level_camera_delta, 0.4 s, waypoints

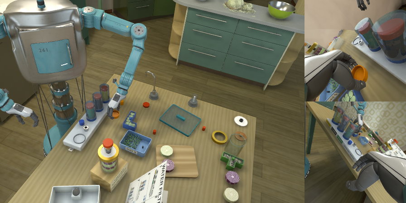R -552 1016 838, 0 100 0, 100 0 -4, 45, tips 15 17 124, 21 76 125, 4 77 125. L -127 1063 986, 1 100 0, 48 0 88, 49, tips 15 -12 124, 21 -76 125, 3 -75 125. Base. Camera 1146, 6 69 72, 100 -9 0

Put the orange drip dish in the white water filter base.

R500500500500500500501t500500500i501500500m500500500 L476466424500483500485t501483498i499511498m500506499 B500500500
